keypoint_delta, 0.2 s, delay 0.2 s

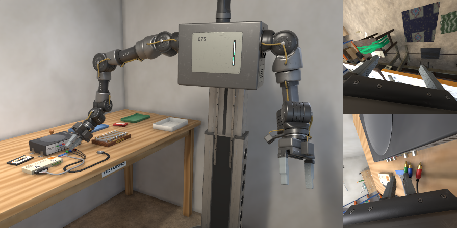R -514 482 1346, -55 64 -54, 34 76 55, 22. L 364 366 731, -9 87 -48, 83 33 46, 110. Base. Camera 520, 0 22 97, 100 -1 0

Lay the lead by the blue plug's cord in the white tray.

R505486503498494494505509506 L500500500 B500500500
